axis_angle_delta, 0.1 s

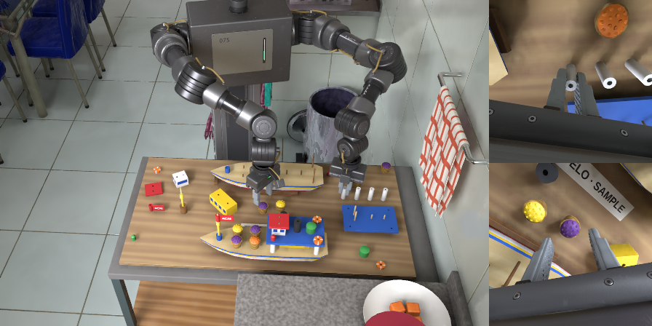R 588 -9 85, 0 0 -100, 61 -79 0, 49. L 578 272 51, 0 1 -100, 52 86 0, 13. Base. Camera 1683 -233 1328, -71 11 -70, 16 99 -1

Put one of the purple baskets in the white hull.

right position: 0.0 0.0 0.0
left position: 0.0 -0.2 1.7; rotation: -0.01 0.01 -1.00 1.5; gripper: 0.0
base: 0.0 0.0 0.0
